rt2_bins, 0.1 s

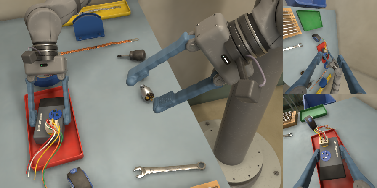R 718 -28 40, 29 65 -70, 92 -40 1, 69. L 559 211 298, 70 -38 -61, 46 -42 78, 56. Camera 731 523 685, -30 -60 -74, -88 47 -2

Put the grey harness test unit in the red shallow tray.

0 128 128 126 128 128 128 153 128 128 128 128 128 128 140
